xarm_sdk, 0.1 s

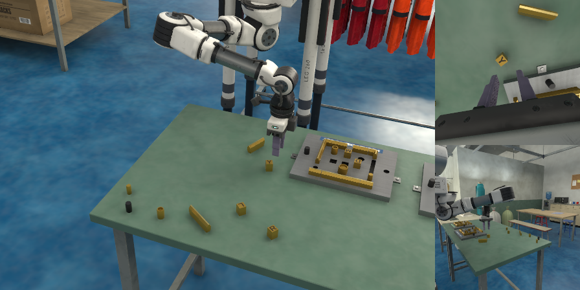R 568 185 83, -1 0 -100, -100 0 1, 34. Base. Camera 1742 478 927, -76 -31 -57, -39 92 1
arm.set_servo_cartesian([568.2, 184.7, 82.8, 179.6, 0.1, -90.0])
arm.set_gripper_position(265)
base.move(0.0, 0.0, 0.0)

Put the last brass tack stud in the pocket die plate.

arm.set_servo_cartesian([608.8, 132.4, 82.6, 179.7, -0.2, -90.1])
base.move(-0.2, 0.2, 0.0)
